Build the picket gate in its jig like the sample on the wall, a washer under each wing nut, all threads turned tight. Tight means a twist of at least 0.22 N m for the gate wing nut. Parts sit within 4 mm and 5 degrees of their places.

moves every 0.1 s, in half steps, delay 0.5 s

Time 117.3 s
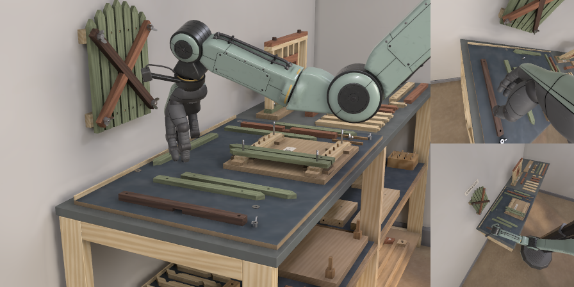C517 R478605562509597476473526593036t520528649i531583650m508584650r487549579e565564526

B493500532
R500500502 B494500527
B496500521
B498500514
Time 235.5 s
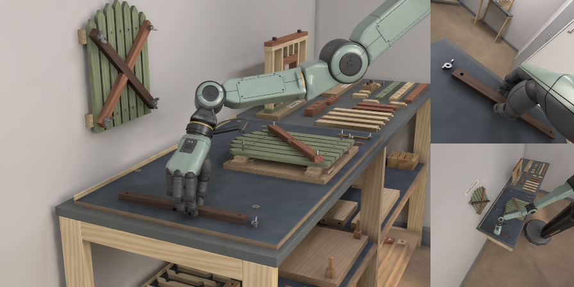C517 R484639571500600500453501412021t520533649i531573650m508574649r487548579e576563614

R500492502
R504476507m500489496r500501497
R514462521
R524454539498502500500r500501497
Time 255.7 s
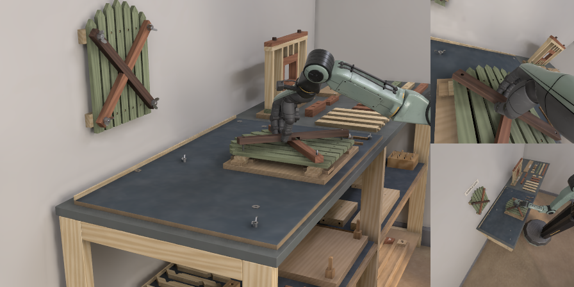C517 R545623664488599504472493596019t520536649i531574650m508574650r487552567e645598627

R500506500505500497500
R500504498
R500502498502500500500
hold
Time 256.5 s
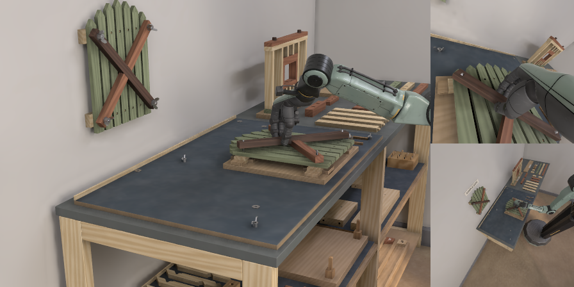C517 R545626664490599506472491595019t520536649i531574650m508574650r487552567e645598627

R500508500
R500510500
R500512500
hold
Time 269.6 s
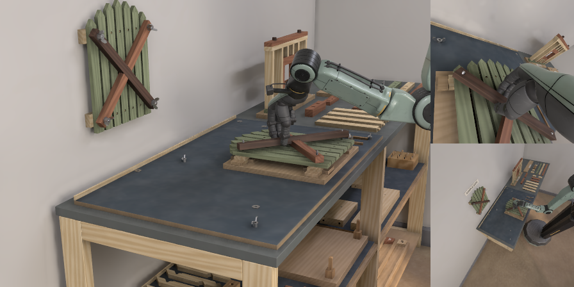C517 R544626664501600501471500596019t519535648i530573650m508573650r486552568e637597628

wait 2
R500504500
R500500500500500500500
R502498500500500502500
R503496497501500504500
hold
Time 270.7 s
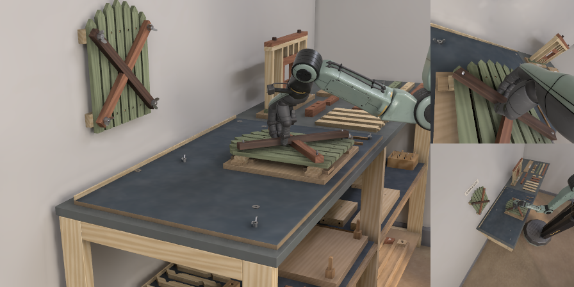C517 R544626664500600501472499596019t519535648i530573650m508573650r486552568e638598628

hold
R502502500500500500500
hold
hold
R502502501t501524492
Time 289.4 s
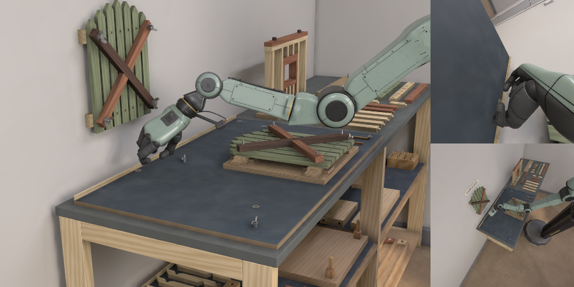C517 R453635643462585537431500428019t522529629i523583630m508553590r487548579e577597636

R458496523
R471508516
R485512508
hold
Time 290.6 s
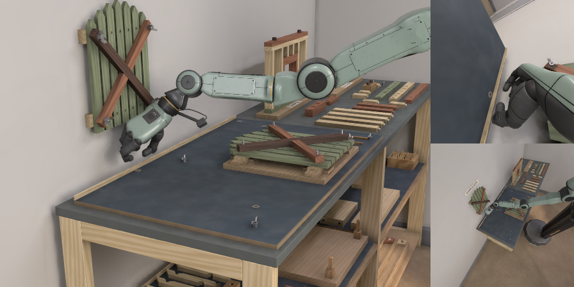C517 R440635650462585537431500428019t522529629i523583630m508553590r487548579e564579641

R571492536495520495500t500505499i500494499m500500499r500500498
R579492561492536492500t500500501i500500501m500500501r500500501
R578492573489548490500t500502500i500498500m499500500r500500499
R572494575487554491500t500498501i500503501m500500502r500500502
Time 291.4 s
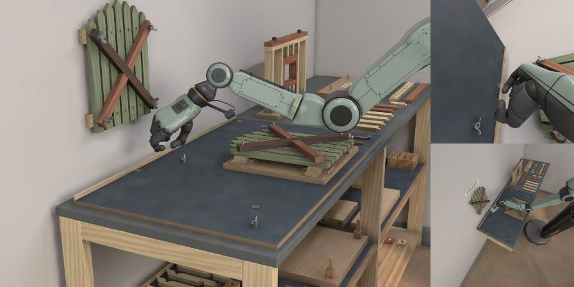C517 R464630657471588539419499441010t522535628i524577630m508553588r487548579e582601640

R559496572485556498500
R555496571485556500500
R551498574486556501500
R549498574484556502500
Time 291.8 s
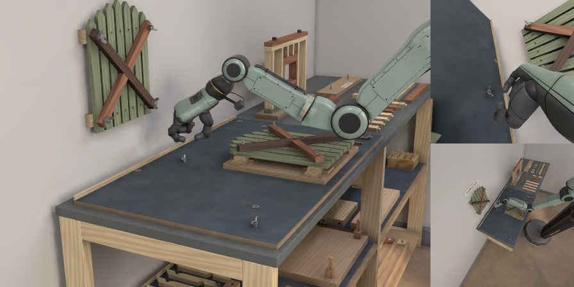C517 R479629672492593536402499479012t522534629i524578630m508553590r487548580e589607643

R548498577484556504500
R545498580487554505500
R543500580489554507500
R539500581490554509500
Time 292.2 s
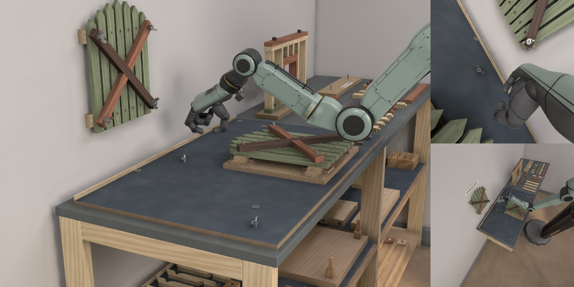C517 R493628687504597525402499521013t522534629i524579630m508553590r487548580e593610646

R535502584490554511500
R532504587491554513500
R530506587493554514500
R527506590495554514500
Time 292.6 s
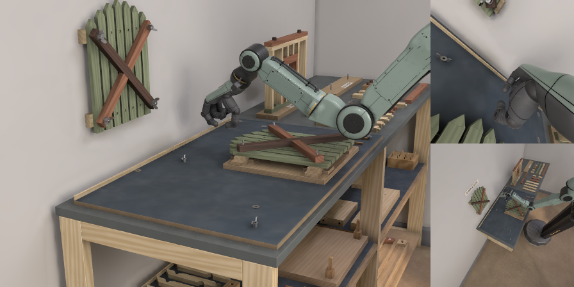C517 R503628704508599511419500559013t522534629i524579630m508553590r487548580e596610651

R525508591495554514500
R523508593498554515500
R525508599500554515500
R526508603501554514500
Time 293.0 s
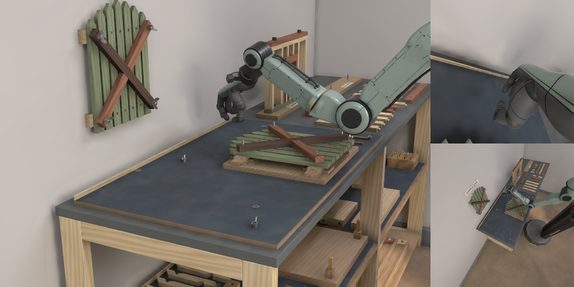C517 R510629722501600500450500586013t522534629i524579630m508553590r487548580e597608658

R526510603503550514500
R526512603503540512500
R521512592502522508500
R516512574
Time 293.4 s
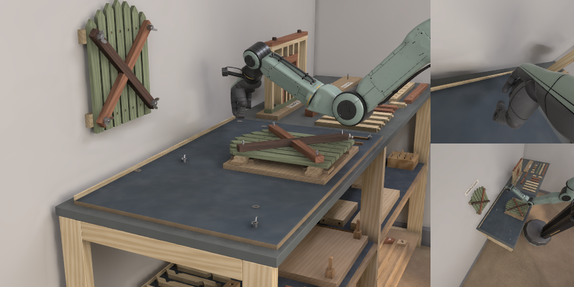C517 R516631742489599498489500599013t522534629i524579630m508553590r487548580e596604666

R511514553
R506514532
R501508512
hold
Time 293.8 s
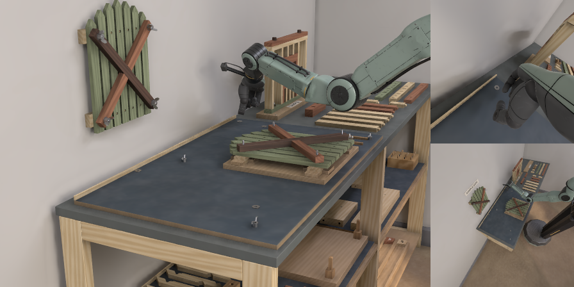C517 R521633765480598504523501597013t522534629i524579630m508553590r487548580e594596676

R500500500502500500500
hold
R500500498
R498500499
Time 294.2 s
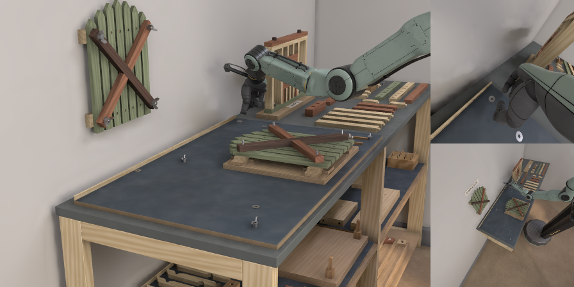C517 R523636775480598504524501597013t522534629i524579630m508553590r487548580e594591683

R492508502
R486514503
R483518504
R483522506500502500500
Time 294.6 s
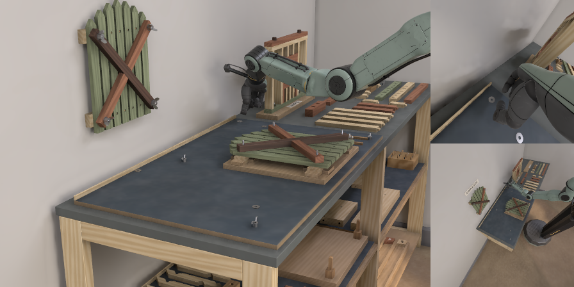C517 R523636776480598505524500597013t522534629i524579630m508553590r487548580e594591683

R485524506
R488524503
R496520499
R500514500
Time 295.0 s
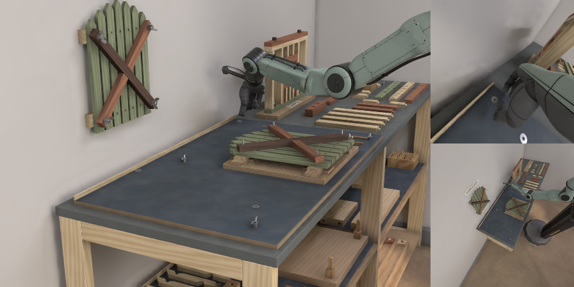C517 R521638776480598505524500597013t522534629i524579630m508553590r487548580e593589683

R500508500
hold
hold
Rt500502500i500498500
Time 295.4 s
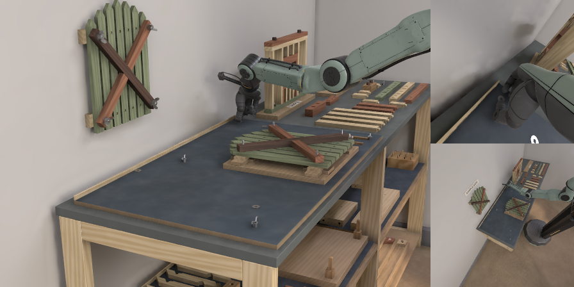C517 R518643777480598505524500597013t522534629i524579630m508553590r487548580e590584685

Rt500505500i500495500
hold
Ri500495500
Ri501495500
hold
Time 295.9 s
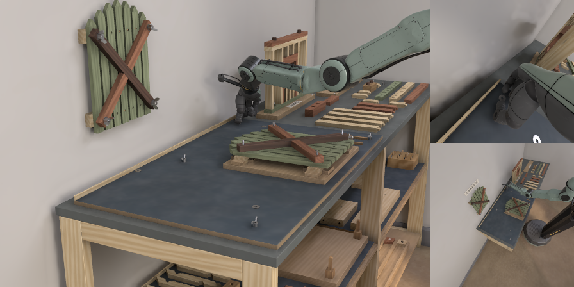C517 R518645777480598505524500597013t522534628i524579630m508553590r487548580e590584685

Rt500502500i501495500
Rt500503500i500495500
Rt500500499i500499499m500500499r500500499
Rt500502499i500498498m500499496r500500496
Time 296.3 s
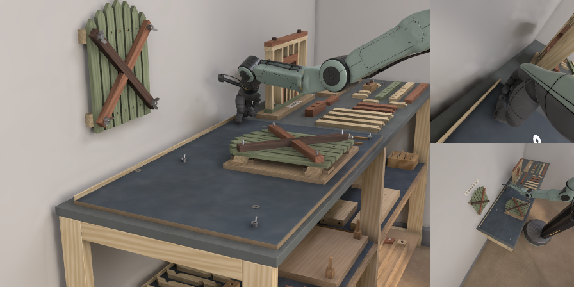C517 R518645777480598505524500597007t522537628i524574630m508553590r487548580e590584685

R500504500
Rt500504499i500496499m500500496r500500496
Ri501496499m500500496r500500497
Rm500500496r500500497
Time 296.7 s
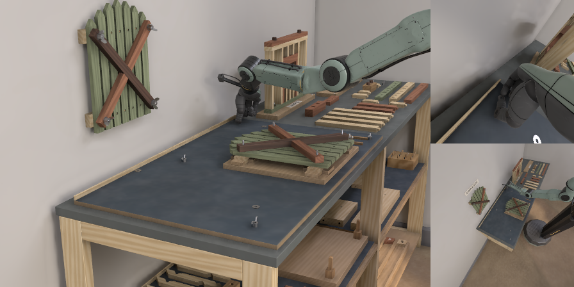C517 R518644777480598505524500597004t522538629i525569631m508553590r487548580e590584685

Rm500500496r500500497
R502502500m500500496r500501497
R507502496
R513502493m500501497r500501497
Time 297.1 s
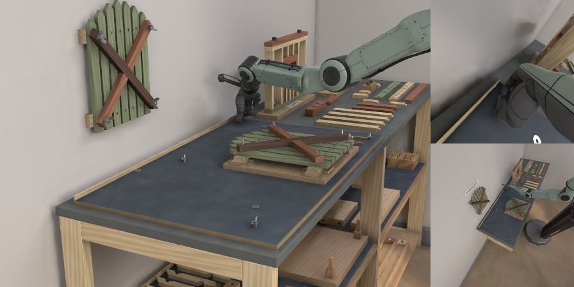C517 R518645777480598505524500597003t522538628i524570630m508552586r487548576e590584685

R518502489
R522502488
R524502488
R522502488r500501500
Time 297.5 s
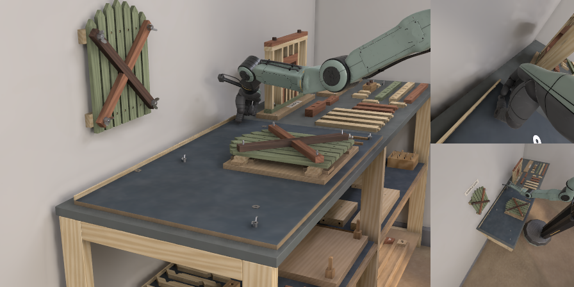C517 R518645777480598505524500597003t522538628i525569631m508552581r487549572e590584685

R518502489
R515502492
hold
hold
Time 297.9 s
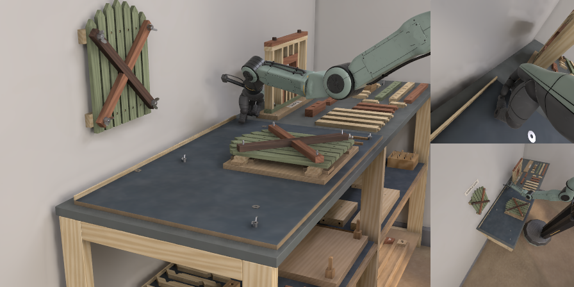C517 R522644775480598505524500597004t522538628i525569631m508553578r487550570e593590683

hold
Rt500502500i500498499
Rt500499500i500501500
hold
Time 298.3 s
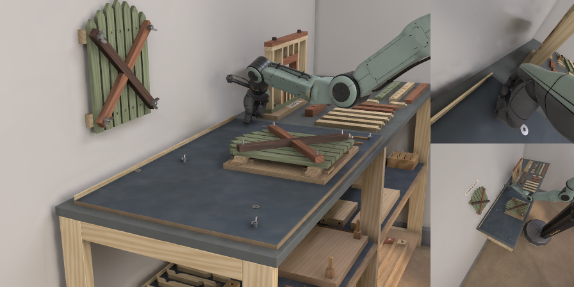C517 R526644773480598505524500597004t523538628i525569631m508553578r487551570e596595680

hold
Rt500498500i500502500
Rt500497500i500503500
Rt500492502i499508500m500500501r500500501
R500500500t499491501i498512500m500499506r500498505
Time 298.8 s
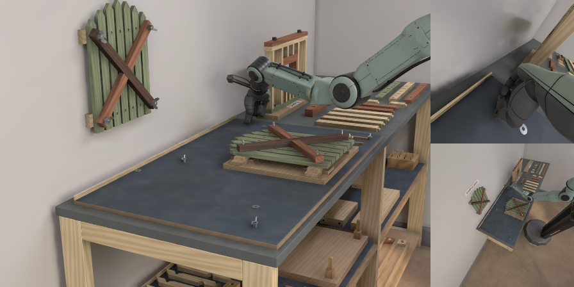C517 R526644773480598505524500597004t523538628i525569631m508553578r487551570e596596680

Rt499492501i497511500m500499508r500499506
Rt499494501i499504500m500499508r500499507
Rt500499501i500499500m500500507r500499506
Rt500503500
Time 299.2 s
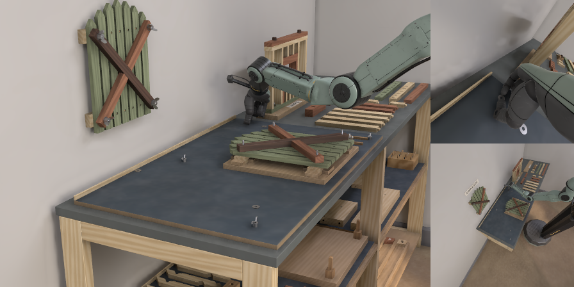C517 R526645773480598505524500597007t523536628i525571630m508553578r487551570e596596680

Rt500504500i500498500
Rt500501500
Rt500502499i500497499m500500498r500500499
R500490502t500503499i500496499m500499496r500500496
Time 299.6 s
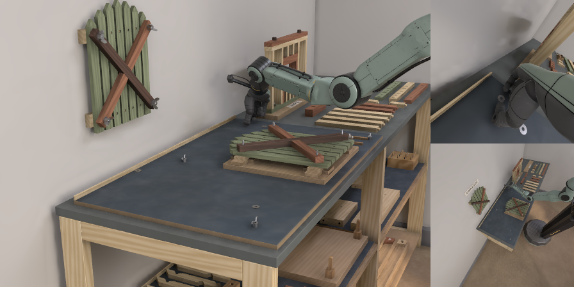C517 R526645773480598505524500597019t522529628i523582630m508552586r487549577e597596680

R500472502
R498456500500486498500t500503500i500498500m500500496r500500496
R498450500499464494500t500500501i499503501m500501503r500500503
R500452502500450492500t500500501r500500504
R499454502500444492500
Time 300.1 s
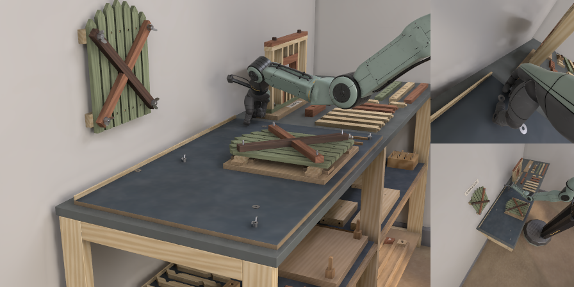C517 R526645773480598505524500597016t522531628i523579630m508552590r487548579e596596680

R499458502500444492500i500501500
R498460500500446494500
R498460500502446493500
R498460500504446493500
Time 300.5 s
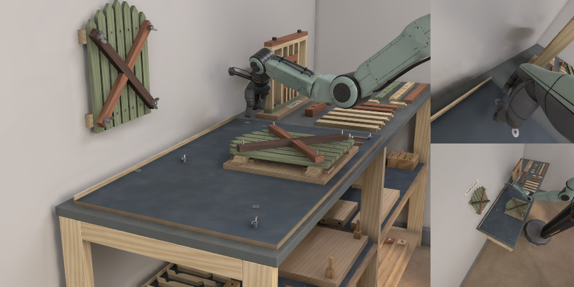C517 R526637773482598502512500599011t522534628i524576630m508552585r487548576e598596681

R500460502504446493500
R499460502504444493500
R501464504505446495500
R504470507505446495500
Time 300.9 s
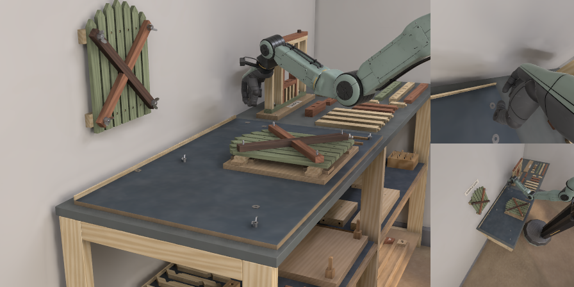C517 R526627773488599497471500596013t522534629i523579630m508552589r487548579e601595685

R506504509503456495500
R504552507501472498500
R503582505502486500500
R501582504
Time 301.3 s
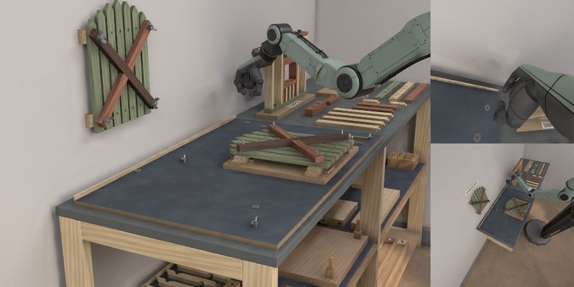C517 R526618773496600497434499575013t522534629i523579630m508552589r487548579e602590691

R502566501
R502548500
R500526500
hold
